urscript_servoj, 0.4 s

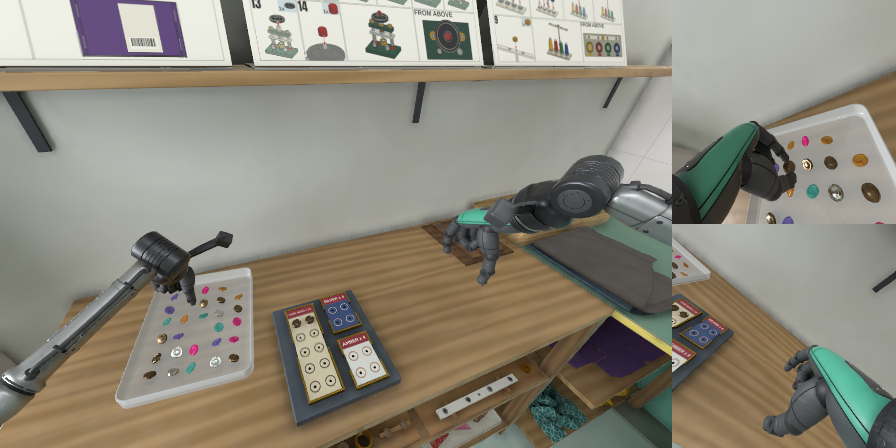R joints 52 76 -36 119 72 -69 23, 491 -288 201, 0 -1 -100, 97 26 0, 49, tips 15 3 125, 15 91 125, 6 43 74, -10 40 66, -22 39 60. L joints 44 36 -36 93 16 -87 62, 595 274 53, 0 0 -100, -83 -55 0, 8, tips 15 -30 124, 15 -62 125, 7 -44 72, -9 -40 64, -21 -39 58. Torso joints 249. Base. Head -6 26. Camera 145 -9 522, 83 -9 -54, -10 -99 1
servoj([0.9121, 1.3299, -0.6350, 2.0774, 1.2514, -1.2093, 0.4076]) # right
rq_move(124) # right
set_thumb([0.015, 0.003, 0.125]) # right
set_index([0.015, 0.091, 0.125]) # right
set_middle([0.006, 0.043, 0.074]) # right
set_ring([-0.010, 0.040, 0.066]) # right
set_little([-0.022, 0.039, 0.060]) # right
servoj([0.7690, 0.6316, -0.6305, 1.6283, 0.2839, -1.5197, 1.0797]) # left
rq_move(234) # left
set_thumb([0.015, -0.030, 0.124]) # left
set_index([0.015, -0.062, 0.125]) # left
set_middle([0.007, -0.044, 0.072]) # left
set_ring([-0.009, -0.040, 0.064]) # left
set_little([-0.021, -0.039, 0.058]) # left
set_torso([0.249])
set_base([0.000, 0.000, 0.0000])
set_head([-0.1047, 0.4547])

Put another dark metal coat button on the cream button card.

servoj([0.9139, 1.3293, -0.6341, 2.0771, 1.2522, -1.2113, 0.4073]) # right
rq_move(123) # right
set_middle([0.006, 0.043, 0.073]) # right
set_ring([-0.010, 0.040, 0.065]) # right
set_little([-0.021, 0.039, 0.060]) # right
servoj([0.7405, 0.6415, -0.7124, 1.8662, 0.3815, -1.4990, 0.9147]) # left
rq_move(242) # left
set_thumb([0.016, -0.032, 0.123]) # left
set_index([0.015, -0.060, 0.125]) # left
set_middle([0.007, -0.043, 0.072]) # left
set_base([0.000, 0.000, -0.0004])
